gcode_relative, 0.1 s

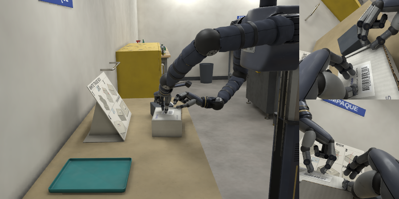R 424 -163 99, 88 17 -44, 47 -25 84, 8, tips 14 41 124, 21 64 126, 4 64 125, -10 43 56, -21 41 51. L 500 -96 101, 2 -19 -98, -7 98 -19, 16, tips 16 -33 124, 24 -64 125, 7 -64 125, -10 -40 66, -21 -39 59. Base. Camera 679 1260 508, -7 -97 -25, -100 8 -3

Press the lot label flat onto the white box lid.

T1 G91 G1 X0.0 Y0.0 Z0.0 A0.0 B0.0 C0.0 S21.3
T2 G91 G1 X0.7 Y-9.1 Z-0.2 A0.0 B0.0 C0.0 S20.9
